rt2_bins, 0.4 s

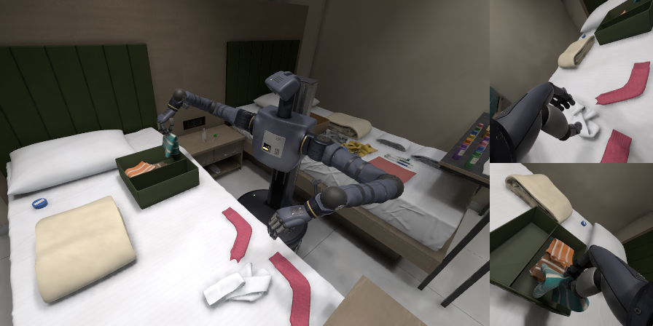R 370 -535 822, -1 1 -100, 98 -22 -1, 2, tips 8 32 124, 21 47 125, 2 51 126, -13 48 122, -28 49 109. L 530 290 801, 10 -14 -98, -63 76 -17, 38, tips 15 -20 124, 21 -73 125, 4 -73 125, -12 -74 122, -28 -76 109. Base. Camera 1055 478 1437, -68 -47 -56, -60 79 7

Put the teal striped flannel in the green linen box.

0 127 129 101 128 130 128 255 128 128 128 128 128 128 128 128 128 128 128 128 128 128 128 128 128 128 128 128 128 155 128 128 128 128 128 128 128 128 128 128 128 128 128 128 128 128 128 128
